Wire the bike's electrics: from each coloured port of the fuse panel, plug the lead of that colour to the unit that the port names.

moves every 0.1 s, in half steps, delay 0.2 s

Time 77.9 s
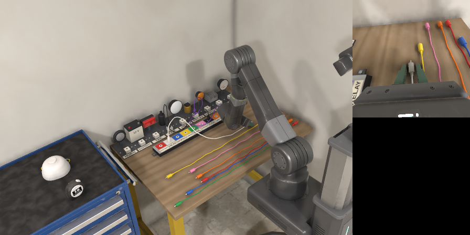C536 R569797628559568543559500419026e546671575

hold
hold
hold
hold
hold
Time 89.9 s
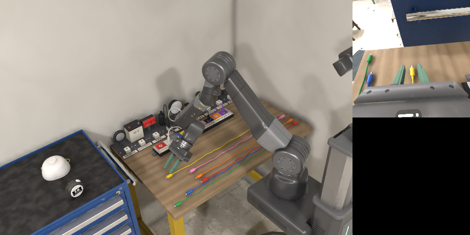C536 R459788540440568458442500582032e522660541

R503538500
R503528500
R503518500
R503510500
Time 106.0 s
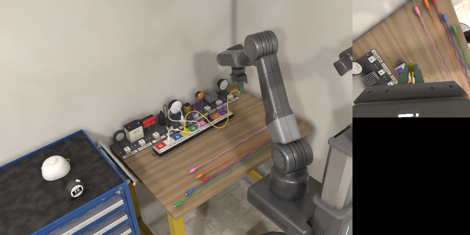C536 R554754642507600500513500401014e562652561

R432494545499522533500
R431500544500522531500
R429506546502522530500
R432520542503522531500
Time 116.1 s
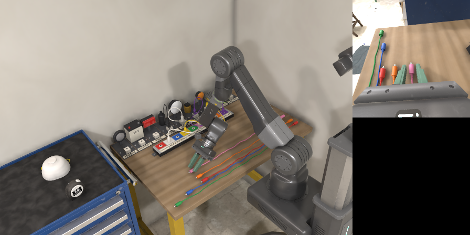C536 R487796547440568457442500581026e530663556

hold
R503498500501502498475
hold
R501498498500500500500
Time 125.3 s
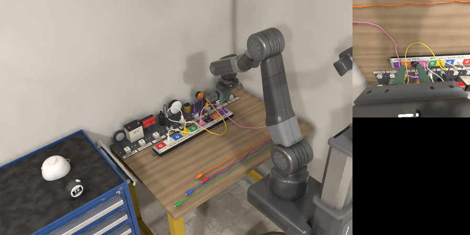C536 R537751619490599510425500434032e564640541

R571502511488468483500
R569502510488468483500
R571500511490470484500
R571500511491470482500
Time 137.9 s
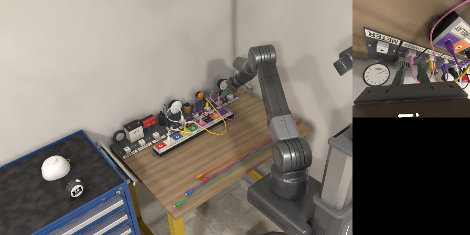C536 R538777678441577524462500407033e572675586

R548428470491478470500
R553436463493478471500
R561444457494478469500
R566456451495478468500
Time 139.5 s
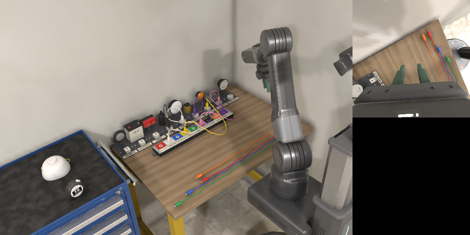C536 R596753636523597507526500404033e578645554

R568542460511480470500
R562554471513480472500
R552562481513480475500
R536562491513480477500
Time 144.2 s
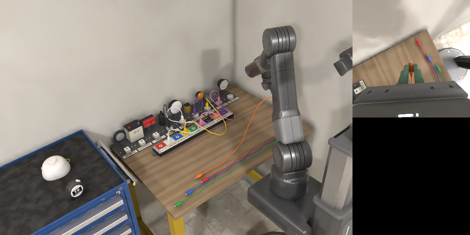C536 R595756626525597505519501402014e576643550

R414490517496522530500
R414492517499522530500
R415492516500524528500
R412494516500524528500
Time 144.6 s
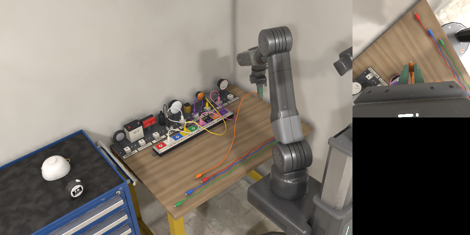C536 R576753630504600500502500400014e573644552

R414494517502524530500
R414496517504522529500
R414500517506522528500
R415508519507524529500
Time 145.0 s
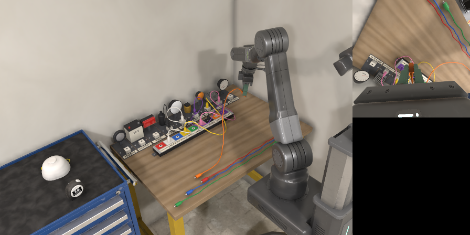C536 R556752634482598503484500401014e571645554

R420522519507524529500
R426536517508522528500
R434552518511522527500
R445564517511524527500
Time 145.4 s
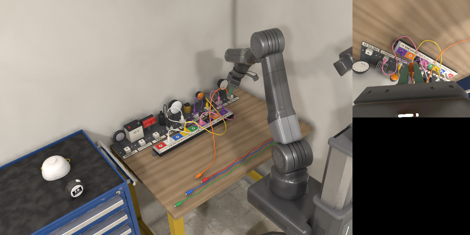C536 R538757639463592513467500406014e567647556

R457574514511524527500
R469574513513522526500
R481568510514520521500
R489558507512516517500
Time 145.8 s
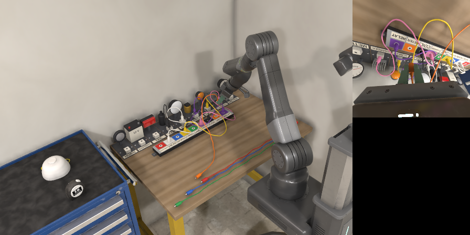C536 R527772643448581528451499413014e564654564

R495542503508510512500
R499526502505506507500
R498514499
R498506499
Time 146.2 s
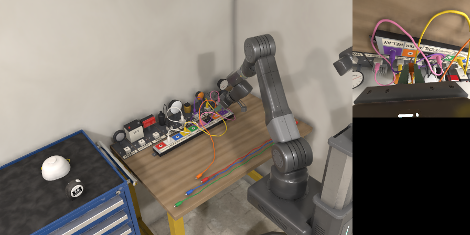C536 R525782644444574538444500417014e564659571

hold
R500500497
hold
hold
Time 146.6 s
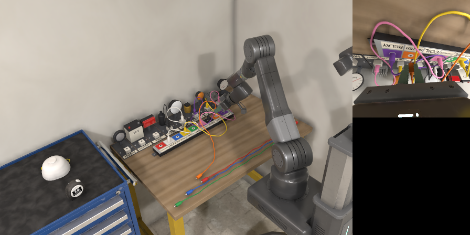C536 R525783644444574538444500417014e564660572

R500508497
R498518499
R500518500
R501514498
R500516497
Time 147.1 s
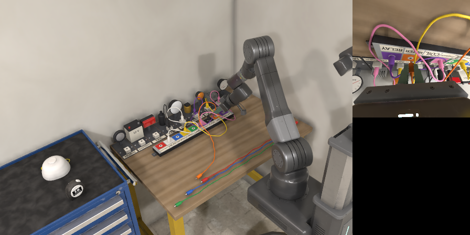C536 R524787645444574538444500417014e564662574

R500520497
R500524497
R500528497
R500530497
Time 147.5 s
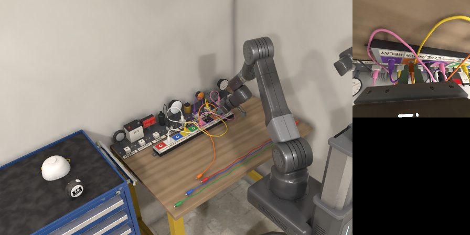C536 R524789645443572539444500417014e564664576

R500526497
R500516497
R500506497
R500504497
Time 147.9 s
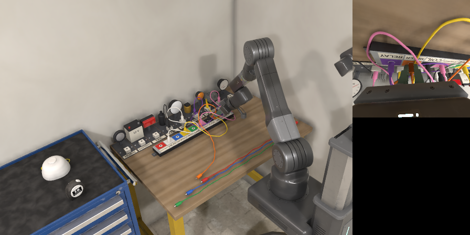C536 R524790644443572539444500417014e564665577

hold
hold
R501498498500500500500
hold
hold
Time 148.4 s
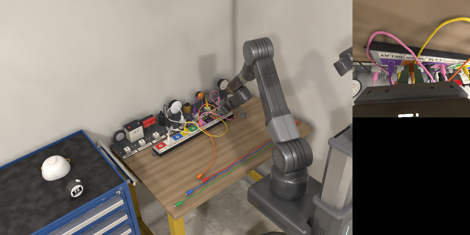C536 R524790645443573539444500417014e564665576

hold
R500498497500500500510
R500498497500500500509
hold
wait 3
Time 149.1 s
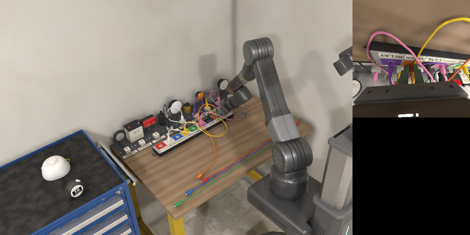C536 R524790645443573539444500417024e564664576

R503496497500500500510
R507486495
R512470489500502497500
R517454485497506495500
R522440482495510493500
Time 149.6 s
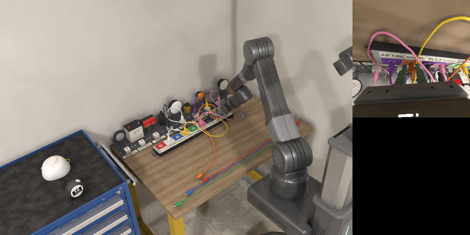C536 R526788644444573539443500418026e565662574

R525430479492516488500
R526426475487520484500
R524424471485524483500
R519428464484526482500
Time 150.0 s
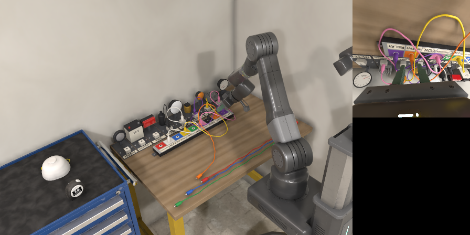C536 R531774640453579539436500423033e565650560

R512434453481526482500
R506440443480528484500
R499450435480528484500
R490462427479526485500
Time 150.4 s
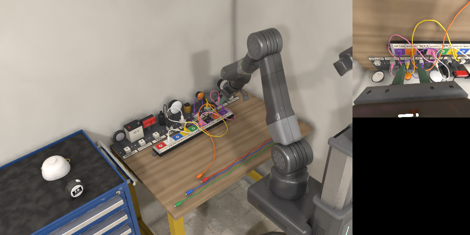C536 R534759631471589535422499437033e564641543

R482476424480528486500
R478486423479528488500
R474494422478526489500
R468500422476526491500
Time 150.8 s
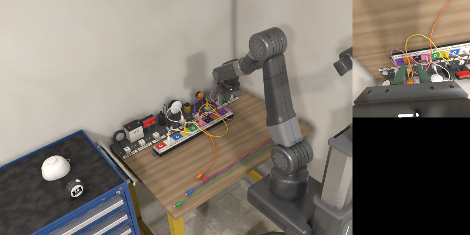C536 R531752615488596525411500455033e563637532

R468502422475526493500
R468502422474528494500
R468502422475528495500
R468504422474526497500
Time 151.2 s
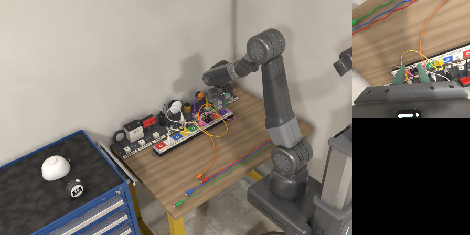C536 R525752598498600509404501474033e560636528

R468504422473526498500
R468502422474526500500
R468502422474526500500
R468504422473526501500
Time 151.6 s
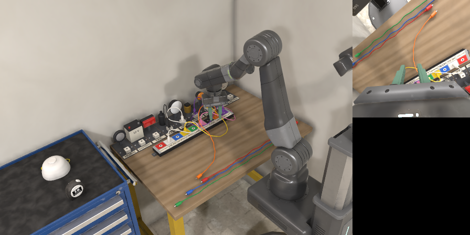C536 R517752581501599490400500494033e557636525

R467506424473526504500
R468510425473526504500
R467518427475528505500
R467528429475528508500
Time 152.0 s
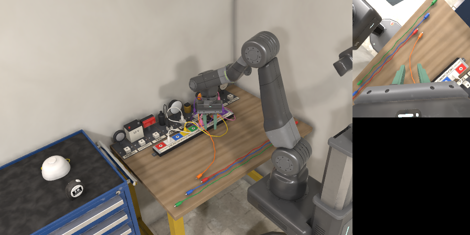C536 R510754564496596471401500514033e555637524

R471538435475526508500
R471548440475526508500
R473558447476526511500
R476564457477528512500
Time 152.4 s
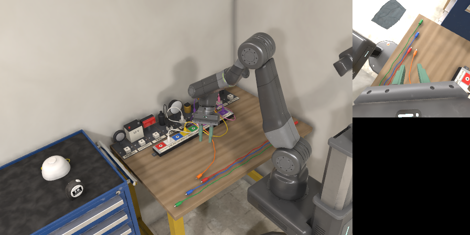C536 R503761548484588456406501534033e549639527

R481570466479528514500
R483570473480526515500
R487564481481524513500
R492552488486520511500
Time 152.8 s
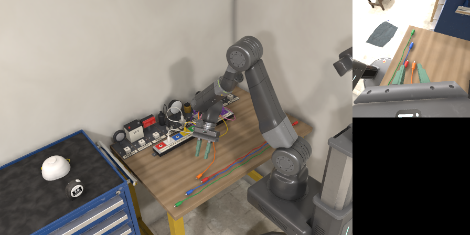C536 R498776539467577446415500553033e540647538

R496538492490514510500
R498524493493508505500
R499512494
R500506497
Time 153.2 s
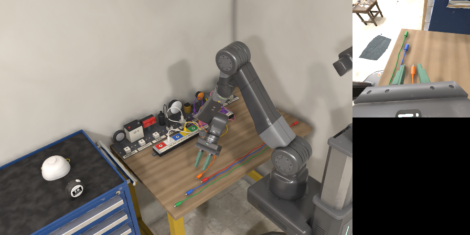C536 R496786537454569444423500564033e534655548

hold
hold
hold
hold
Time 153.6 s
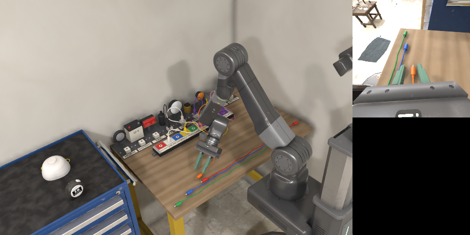C536 R495788536454568444423501564033e533656549

hold
hold
R504498498
hold
R503500500
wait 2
R498516499502508501493
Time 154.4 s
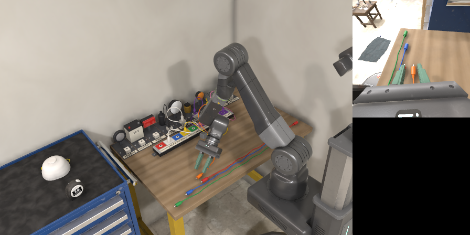C536 R496788536454568444423501564033e533656549

R496534502502514501500
R497536500500510500500
R500530500
R501520498
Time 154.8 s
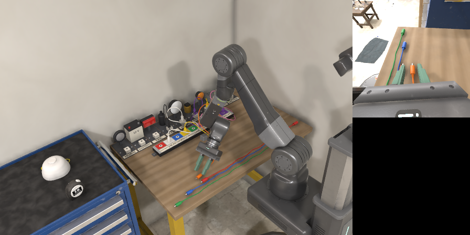C536 R495793537450568447427500569026e531661552

R503510500
hold
hold
R501498498500500500475
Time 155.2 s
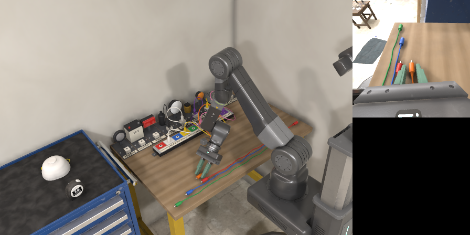C536 R495797537450568447428500569026e529663555

hold
hold
R501500498
hold
hold
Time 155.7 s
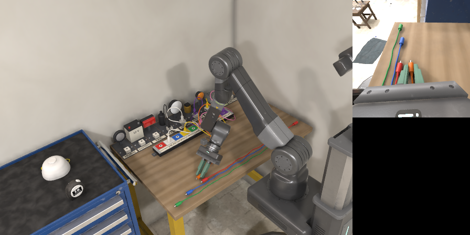C536 R495797537450568447428500569013e529663554

R503482503501498498500
R508462506503496497500
R512438507507492495500
R515422513512486492500
R520410519516482487500
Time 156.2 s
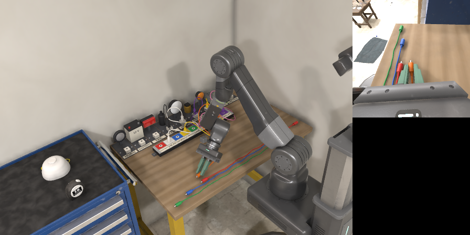C536 R496791538452570447426501567013e534656548

R525406526516482487500
R533410535517482488500
R542416547517482488500
R551430557517482488500
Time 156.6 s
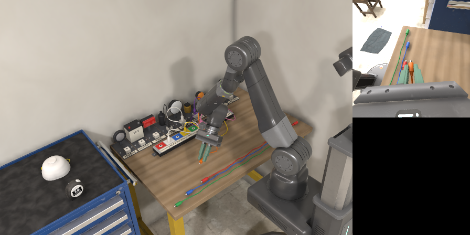C536 R501771543465580450418500557013e548641532

R559446567519480490500
R564464573519480490500
R567476576519482490500
R569486577520480491500
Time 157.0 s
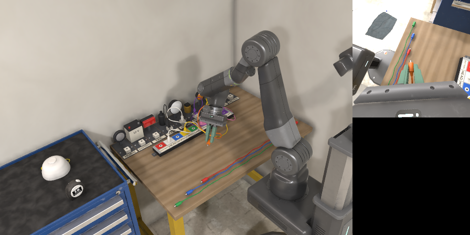C536 R512757556479588458411500545013e559636527

R570492578522480492500
R569496580521480494500
R571498581521480494500
R571498581521482494500
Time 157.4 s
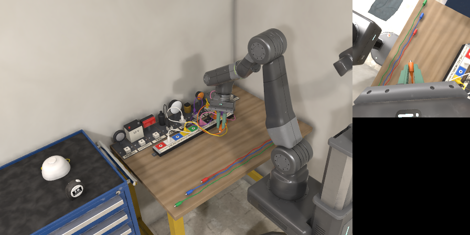C536 R528754574490595470405500532013e563636529

R569496580521482494500
R570496578522480495500
R570496578523480498500
R569496580523480498500
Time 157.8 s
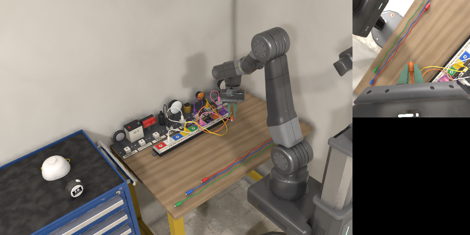C536 R543753592497599484402500518013e566636532

R568496581523480498500
R564496583523482498500
R558498586521482499500
R547498595521480499500
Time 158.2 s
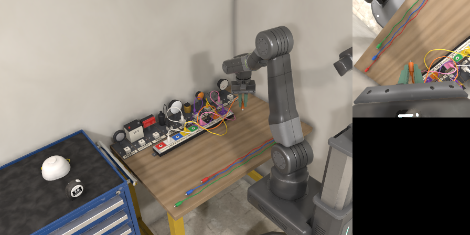C536 R558751610500600501400500503013e570637537

R536498599523480501500
R520498602522482502500
R508500604523482503500
R495500604523480503500
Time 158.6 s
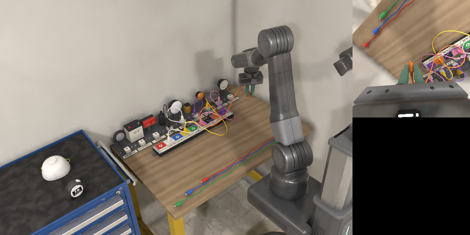C536 R568750631498599517401500489013e572641546

R483500603522480505500
R475502601521482506500
R469504598521482506500
R467514597522480508500
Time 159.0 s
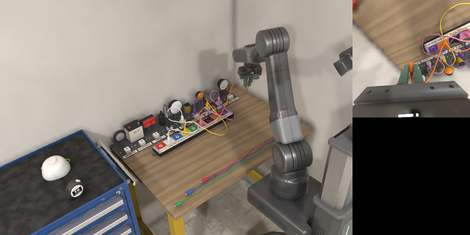C536 R566750655492595531403500475013e571648558

R467526594522480508500
R468544587521482509500
R468560577521482509500
R472576563522482511500
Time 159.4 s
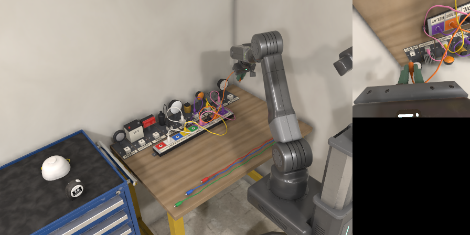C536 R559754676482588544408500461013e570659571

R476584548520482511500
R483582533517482511500
R486572520515484510500
R490556510512488507500
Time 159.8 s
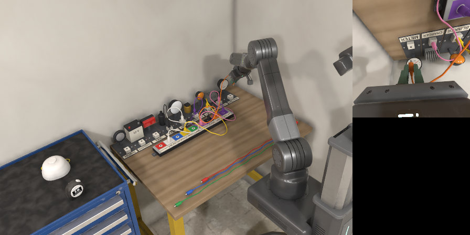C536 R553771690469579552414500449013e570672584

R493538505506494505500
R496522502503498503500
R497512500502498501500
hold
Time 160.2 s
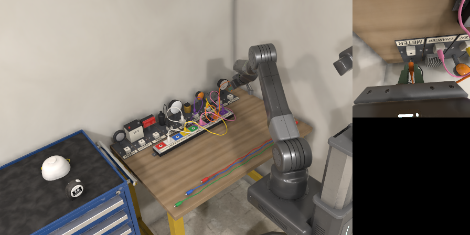C536 R551782693461574555418500442013e572678589

hold
hold
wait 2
R497498495
hold
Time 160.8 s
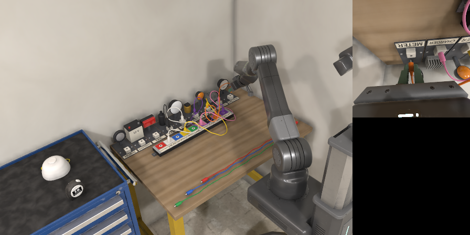C536 R551783693460573555419500442013e572679589

hold
hold
R498504499
R497512497
R497516497
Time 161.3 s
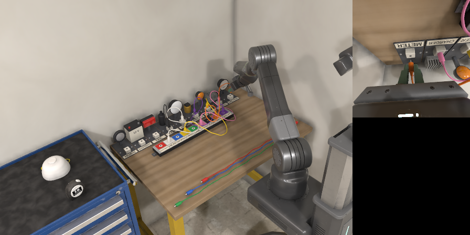C536 R550784693460573555419500442013e571679589

R500514497
R501516498
R500518497
R500522497
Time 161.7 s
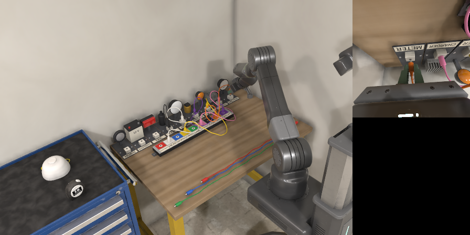C536 R550787693460573555419500442013e571681591

R500530497
R500530497
R498530499
R498514496
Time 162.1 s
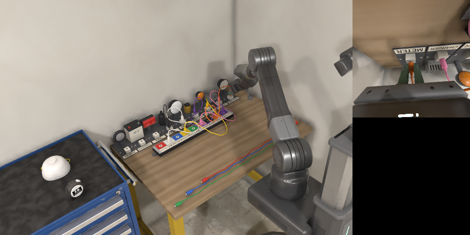C536 R550789693460572557419500442013e572683592

R498504496
R498502496
hold
hold
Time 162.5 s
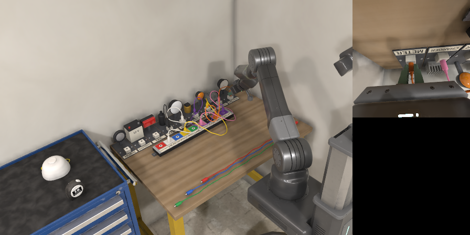C536 R550790693460573556419500442013e572682591

R500496497500500500500
hold
hold
hold
